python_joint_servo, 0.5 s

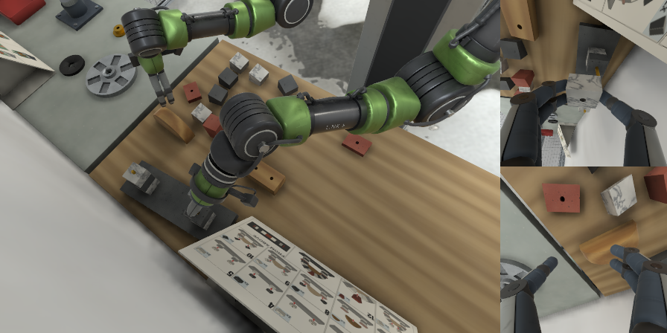R joints 19 4 106 -40 -99 -95, 467 -428 105, 16 -4 -99, 36 93 2, 78, tips 0 -48 146, 12 47 146, -12 47 146. L joints -28 19 95 -12 -67 -129, 609 -85 178, 13 -42 -90, 97 23 3, 38, tips 0 27 144, 12 -28 146, -12 -28 146. Torso joints 726. Base. Camera 649 176 739, -23 -36 -91, -66 74 -13
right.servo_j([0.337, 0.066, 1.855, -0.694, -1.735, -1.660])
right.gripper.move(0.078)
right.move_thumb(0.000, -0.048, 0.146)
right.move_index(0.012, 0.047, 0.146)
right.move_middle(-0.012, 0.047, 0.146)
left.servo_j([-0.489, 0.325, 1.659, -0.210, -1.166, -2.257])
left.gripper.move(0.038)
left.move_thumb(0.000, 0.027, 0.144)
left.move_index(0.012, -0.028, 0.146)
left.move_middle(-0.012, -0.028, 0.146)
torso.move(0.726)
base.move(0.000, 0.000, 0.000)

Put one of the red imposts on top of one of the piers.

right.servo_j([0.406, -0.038, 1.819, -0.712, -1.777, -1.636])
right.move_thumb(0.000, -0.049, 0.146)
left.servo_j([-0.475, 0.459, 1.452, -0.165, -1.130, -2.321])
left.gripper.move(0.023)
left.move_thumb(0.000, 0.007, 0.137)
left.move_index(0.012, -0.010, 0.141)
left.move_middle(-0.012, -0.010, 0.141)
